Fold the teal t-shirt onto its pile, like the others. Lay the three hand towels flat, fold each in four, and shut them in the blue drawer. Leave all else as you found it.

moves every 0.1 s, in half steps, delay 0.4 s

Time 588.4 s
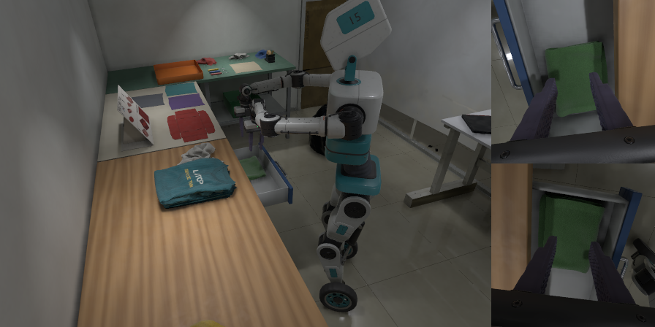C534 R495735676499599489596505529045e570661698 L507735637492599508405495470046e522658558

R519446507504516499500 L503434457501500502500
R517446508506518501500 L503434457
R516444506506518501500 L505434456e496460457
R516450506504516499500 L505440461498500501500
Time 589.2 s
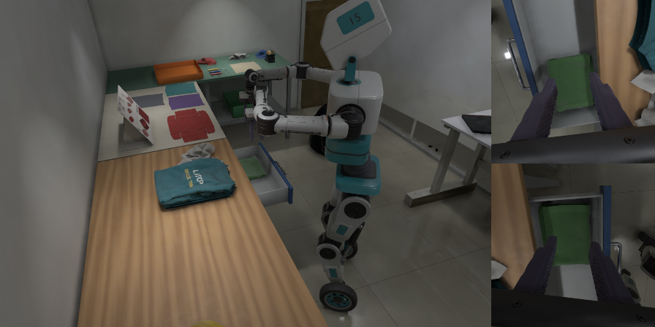C534 R502713679495600497600506506045e576652706 L508709620490599510405493470046e518646540

L500500500
hold
B500500507
B500500519
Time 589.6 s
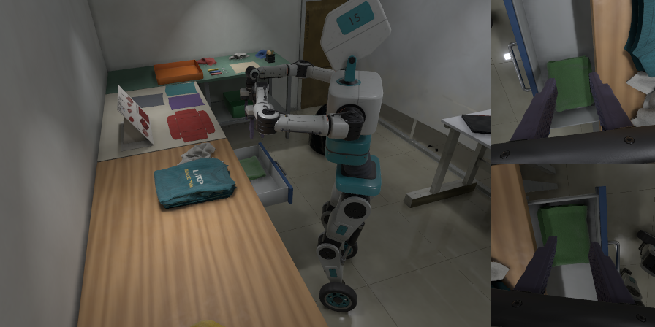C534 R503711680495600498600505504045e576651706 L508706618490599509405493470046e518643537

R498500497 B500500532
B500500544
L501500497 B500500555
R499500498 L501500497 B500500563
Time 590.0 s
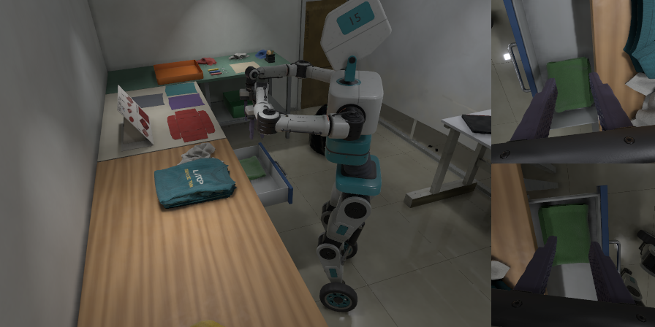C534 R502711678495600498600505505045e576651706 L508706617490599509405493469046e518643537

B500500569
L499500498 B500500573
B500500574
B500500573
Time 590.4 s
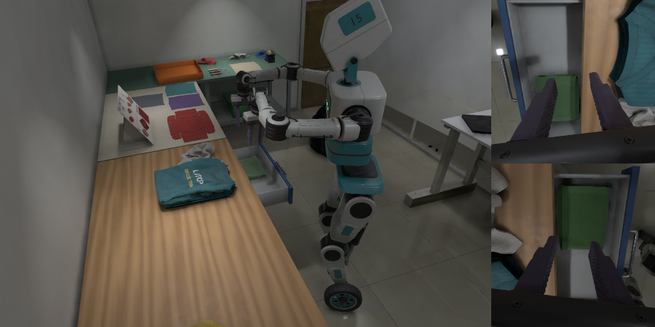C534 R490711659495600497598505519045e561651699 L505706600489599507411493455046e526643524

B500500569
B500500562
B500500554
B500500544
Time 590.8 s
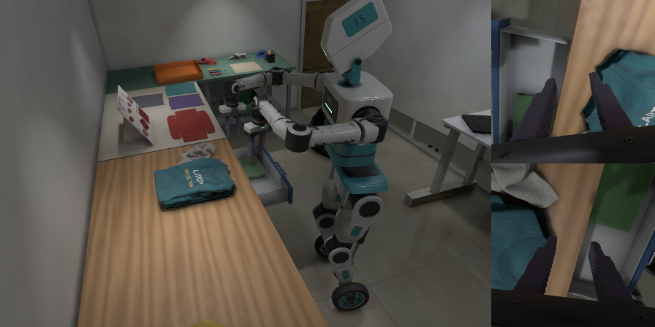C534 R477711627496600496591505541045e538651682 L505706573487599505423493437046e542643503

B500500532
R501500502 L499500503 B500500519
hold
R501500504 L499500503
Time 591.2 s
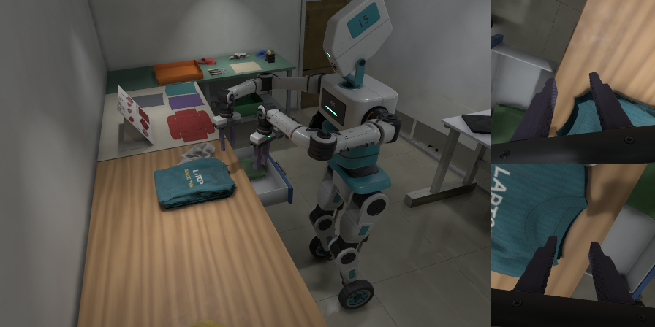C534 R472711599497600496582505557045e521651664 L510706551487599502436493424046e560643489

R499500503
hold
L500500500
R500500500
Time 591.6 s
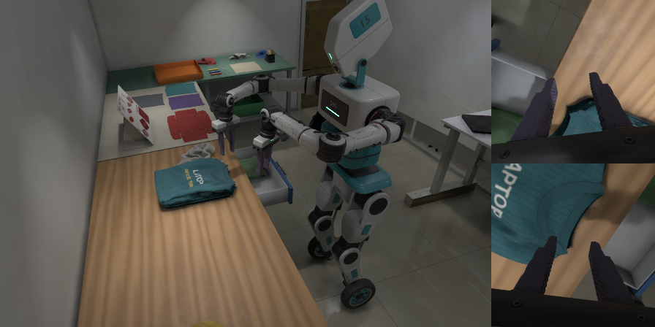C534 R472711593497600496579505561045e517651657 L512706546487599502439493421046e567643485

hold
hold
R494502538502508499500
R489504574503514498500
R487506585503516498500
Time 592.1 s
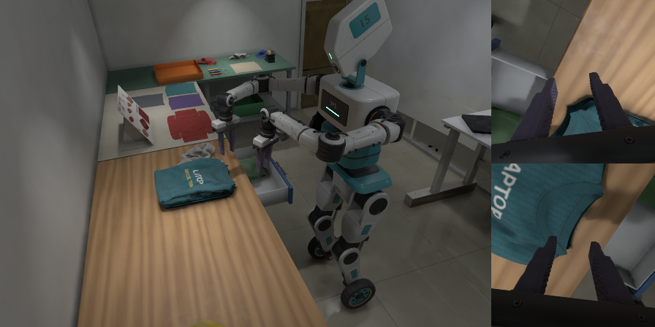C534 R472711593497600495579505561045e517651657 L512706546487599501439493421046e566643486

R485508579502516499500
R483510573503516498500
R485512568502516496500
R485516560502516496500
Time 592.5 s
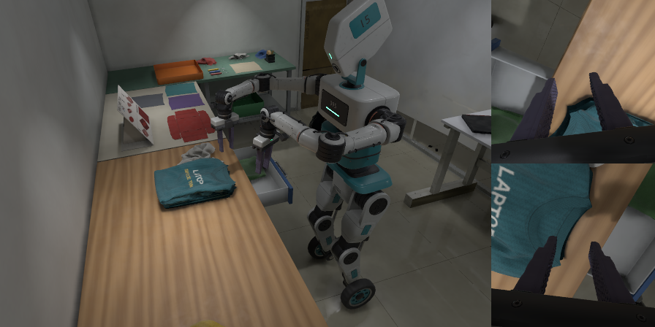C534 R470711603498600497583504555045e518651662 L512706546487599502439493421046e566643486

R483518554503516498500
R481524548503514501500
R481530544502512499500
R479540540500512500500
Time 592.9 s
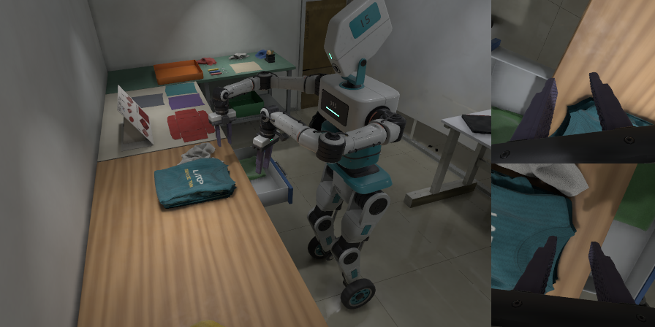C534 R467714619499600499590501544045e521652671 L512706546487599502439493421046e566643486

R477550534501510502500
R477556530501510502500
R477556520500510500500
R486536512
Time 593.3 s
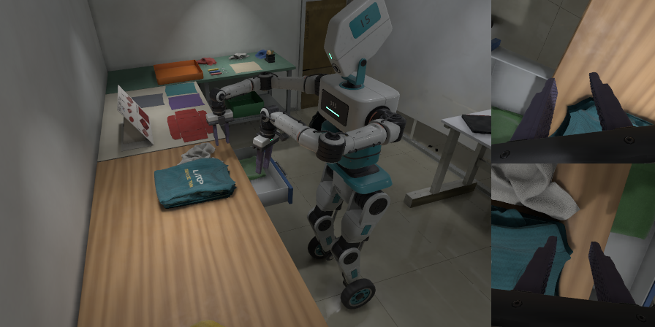C534 R463720629501600500594500535045e523654674 L512706546487599502439493421046e566643486

hold
hold
hold
hold
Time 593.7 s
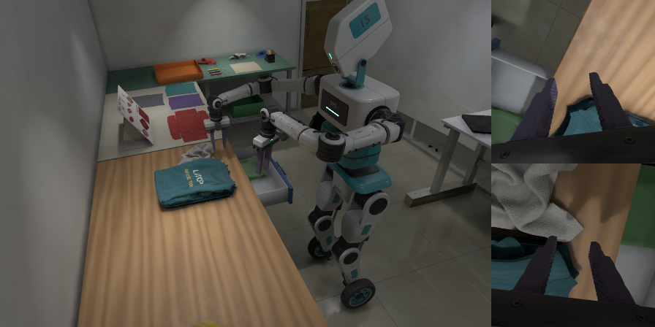C534 R458731635501600500596499528045e522658673 L512706546487599501439493421046e566643486

hold
R496522501
R494542502500498500496
R494548502500496500500
R494542502501494502495
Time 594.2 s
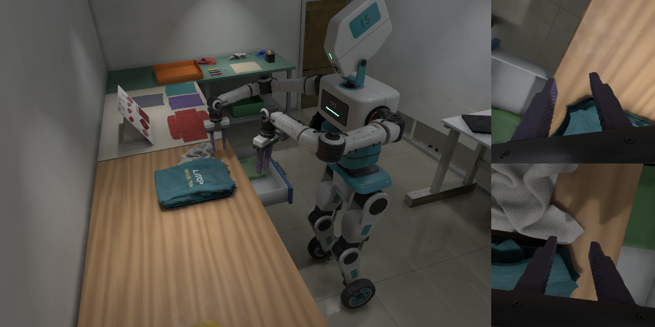C534 R458732635500600500596500528045e522659673 L512706546487599502439493421046e566643486

R496538501
R497534499500496500500
R497532499
R500528500
